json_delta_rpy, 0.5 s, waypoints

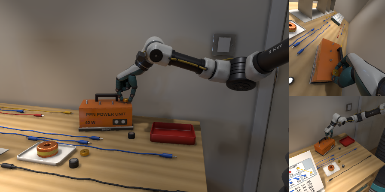R 495 -559 931, 0 0 -100, 94 -34 0, 10, tips 14 30 125, 16 65 126, 7 45 62, -10 43 56, -22 42 51. Base. Camera 454 262 1138, -4 -97 -23, -100 3 3

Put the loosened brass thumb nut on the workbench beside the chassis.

{"arm": {"position": {"x": -0.2, "y": -0.6, "z": 16.5}, "rotation": {"roll": 0.0, "pitch": 0.0, "yaw": -0.1}, "grip": 0.00, "thumb": {"thumb_x": 1.5, "thumb_y": 12.8, "thumb_z": -3.9}, "index": {"index_x": 1.5, "index_y": -13.9, "index_z": -4.0}, "middle": {"middle_x": 0.0, "middle_y": 0.0, "middle_z": -0.1}, "ring": {"ring_x": -0.5, "ring_y": -0.4, "ring_z": 0.5}, "little": {"little_x": 0.7, "little_y": -0.9, "little_z": 0.6}}, "base": {"forward": 0.2, "left": 0.5, "turn_left": 0.0}}
